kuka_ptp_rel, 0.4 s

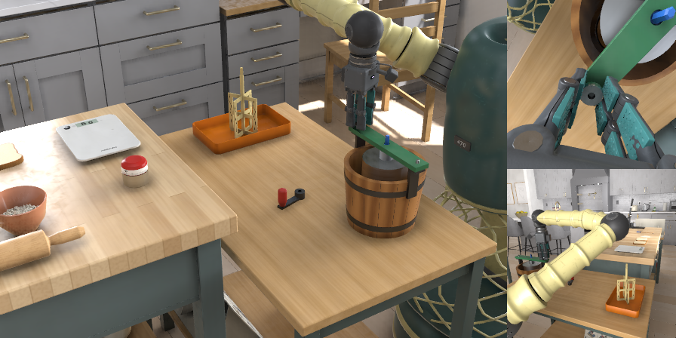R joints 124 36 85 119 122 91 -32, 539 -33 239, -1 0 -100, 92 39 -1, 24. Torso joints 405. Camera 1530 1201 1010, -42 -76 -50, -87 50 -2

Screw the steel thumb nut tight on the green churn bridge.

PTP_REL {A1 6.52, A2 -0.83, A3 -7.42, A4 -0.06, A5 3.19, A6 -4.77, A7 43.25}
GRIP(15.3)
